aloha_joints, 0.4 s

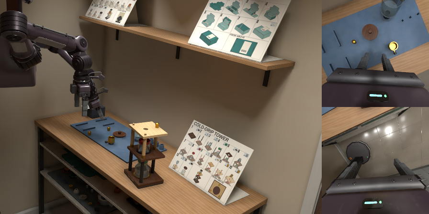R joints 31 129 -30 140 -68 26 125, 269 -396 415, 0 0 -100, 0 -100 0, 110. L joints 77 34 -111 91 -42 -27 126, 551 116 156, 41 -9 -91, -22 -98 0, 38. Torso joints 914. Base. Camera -166 -1895 997, 46 82 -33, 88 -46 10
[1.348, 0.592, -1.932, 1.581, -0.730, -0.473, 2.207, 0.35, 0.540, 2.256, -0.517, 2.437, -1.184, 0.459, 2.173, 1.00, 0.914, 0.000, 0.000, 0.000]

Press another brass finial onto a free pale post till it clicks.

[1.258, 0.659, -2.032, 1.568, -0.594, -0.474, 2.161, 0.35, 0.539, 2.255, -0.517, 2.436, -1.184, 0.457, 2.172, 1.00, 0.914, 0.000, 0.000, 0.000]
